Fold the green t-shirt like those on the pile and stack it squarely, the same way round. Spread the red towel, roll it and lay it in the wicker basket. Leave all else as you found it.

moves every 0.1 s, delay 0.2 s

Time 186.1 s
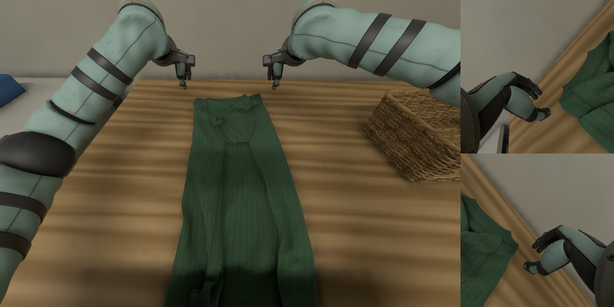C552 R534562367501599517491483598030t513518604i518561605m504561605e588526281 L467562366500598517492517402030t513482604i518439605m504439605e419554285 E500530

hold
hold
L500501501
hold
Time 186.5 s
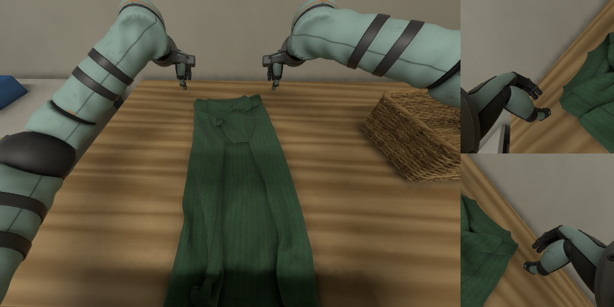C552 R534562367501598517492483598030t513518604i518561605m504561605e588527283 L467562367500598518492518402030t513482604i518439605m504439605e419555287 E500530

hold
hold
hold
R498501502t500498500i500502500m500502500 L501501501t500503500i500498500m500497500
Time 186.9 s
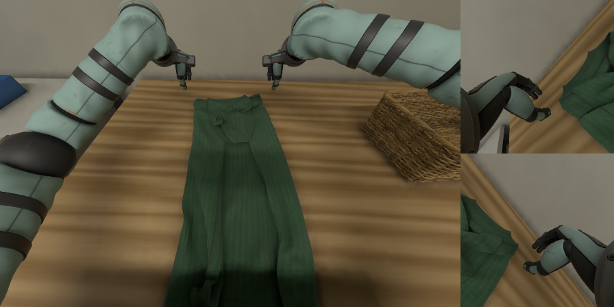C552 R534562367501598517491483598030t513518604i518561605m504561605e588526282 L467562367500598518492518402030t513482604i518439605m504439605e419555286 E500530

R496503506499501500500t500494500i500506500m500506500 L503503503499499500500t500506500i500495500m500494500
R493506511497502500500m500505500 L506507506497498500500
R489510516496502500500 L509510509495498500500
R487514521495502501500 L511514512494498500500
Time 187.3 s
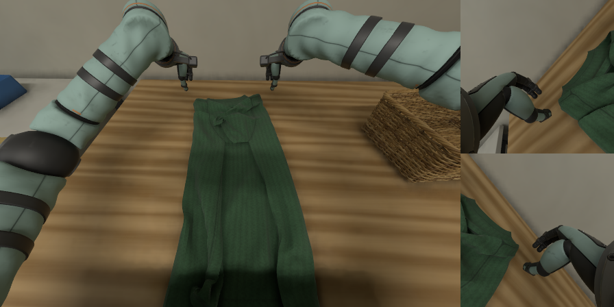C552 R533564370501599516492484598037t513515604i518564606m504565605e586527284 L468564368500599516493516402037t513485604i518436605m504435605e420555287 E500530

R486517524494503501500 L512517514494497499500
R487521520492504500500 L511520512493496499500
R490523514492504500500 L508522508492496500500
R495524506496503500500 L504524503495497500500
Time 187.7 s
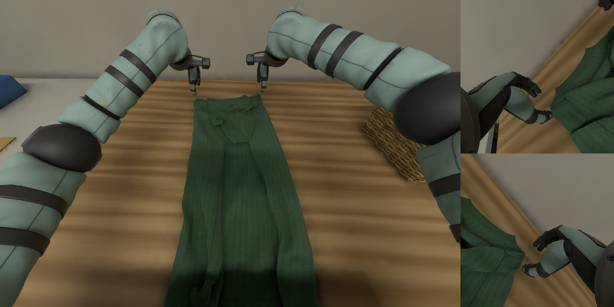C552 R527571379500600506497494600042t513512604i518567605m504566605e570532289 L472571374500600506497506400041t513488604i518434605m504434605e430553289 E500530

R499524499 L501523499
R501517496 L501517497
R501510496 L501509497
L500503498
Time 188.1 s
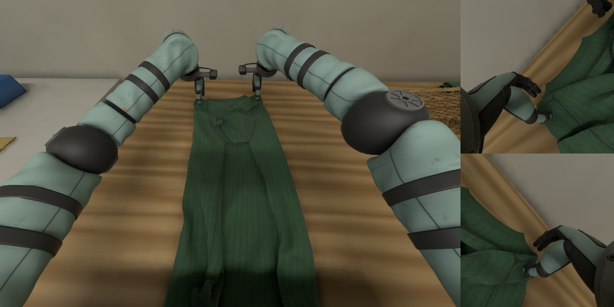C552 R525582382500600500500500600042t513512604i518567605m504566605e556539290 L474582376500600500500500400041t513488604i518434605m504433605e437555290 E500530

R500500496
hold
hold
hold
hold
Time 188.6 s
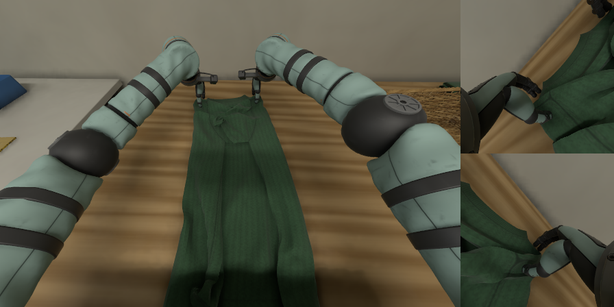C552 R525584382500600500500500600042t513512604i518567605m504566605e557541291 L474584376500600500500500400041t513488604i518434605m504433605e437557289 E500530

R501498496 L500498497
R501498495
R501498495
hold
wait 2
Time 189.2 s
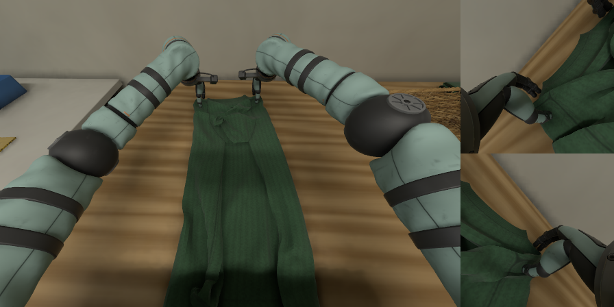C552 R525584382500600500500500600042t513512604i518567605m504566605e558541291 L474584376500600500500500400041t513488604i518434605m504433605e437557289 E500530

hold
R501499496 L500499497
R501501496 L500501497
R501502497 L499502498
R500503497 L500503498
R500503497 L500503498
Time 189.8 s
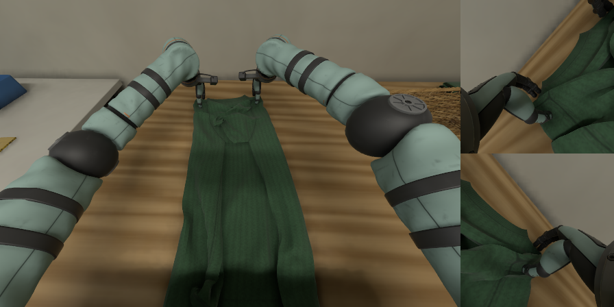C552 R525585382500600500500500600042t513512604i518567605m504566605e558541291 L474585376500600500500500400041t513488604i518434605m504433605e436557289 E500530

R500502497 L500502498
R500502496 L500502498
R500503496 L500503498
R501503497 L500503498
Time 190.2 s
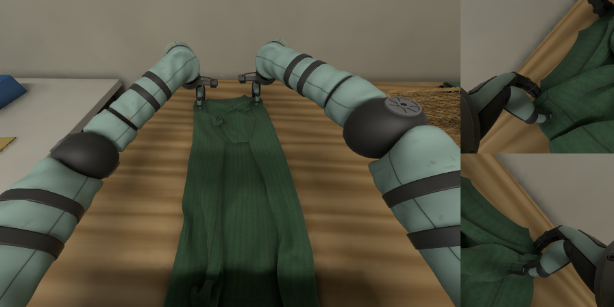C552 R525587382500600500500500600042t513512604i518567605m504566605e558542291 L474587376500600500500500400041t513488604i518434605m504433605e436558289 E500530

R501503497 L500503498
hold
R500500497 L500500498
R500500497
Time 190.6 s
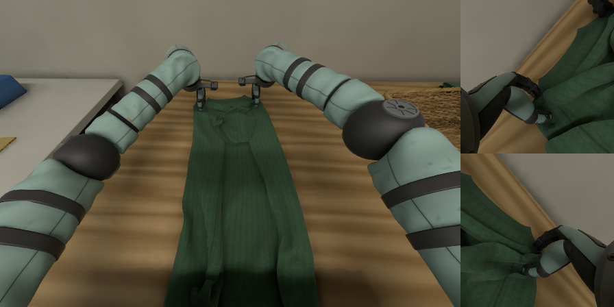C552 R525589382500600500500500600042t513512604i518567605m504566605e558543291 L474589376500600500500500400042t513488604i518434605m504433605e436559289 E500530

hold
Lt500500501
hold
R501500497t500499501 L500501498t500501501
R501501497m500501500
hold
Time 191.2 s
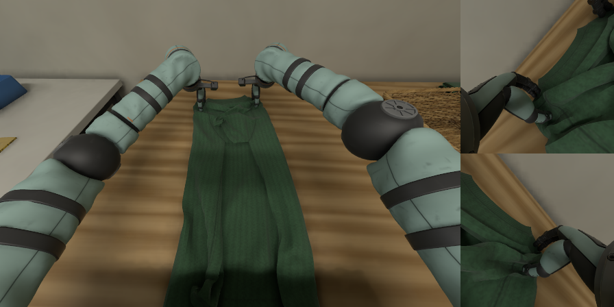C552 R525589382500600500500500600041t513512604i518567605m504566605e558543291 L474589376500600500500500400041t512488605i518434605m504433605e436559289 E500530

R500502498 L499502499
hold
hold
Rt500498500 L500502499
